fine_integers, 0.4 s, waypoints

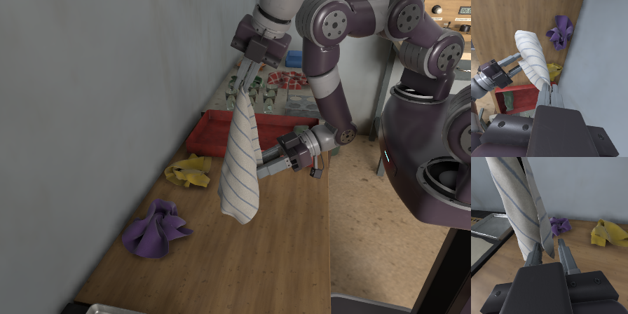R 423 24 950, 82 46 -34, 49 -87 1, 35. L 453 61 1178, 40 -14 -90, 91 3 40, 6. Base. Camera 297 685 1419, 23 -81 -55, -97 -26 -2
42271,2363,94985,-22833,-6013,-16102,3477,45290,6089,117817,19333,19315,2672,617,0,0,0

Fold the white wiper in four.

42260,2399,94999,-22833,-6013,-16105,0,45294,6093,117824,19336,19316,2679,725,-1,11,0
